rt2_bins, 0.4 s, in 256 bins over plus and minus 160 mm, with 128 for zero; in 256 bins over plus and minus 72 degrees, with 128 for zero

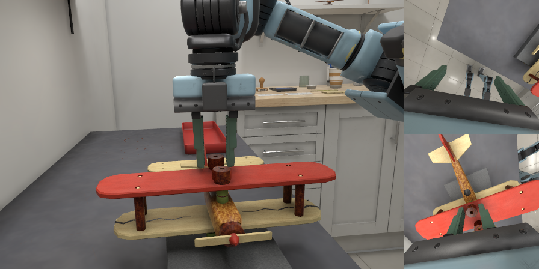R 532 -165 147, 0 0 -100, -93 37 0, 33. L 444 169 202, 0 0 -100, 0 -100 0, 110. Base. Camera 713 254 288, -35 -91 -22, -93 36 -3

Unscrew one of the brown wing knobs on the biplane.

0 128 128 128 128 128 128 255 128 128 128 128 128 128 0 128 128 128
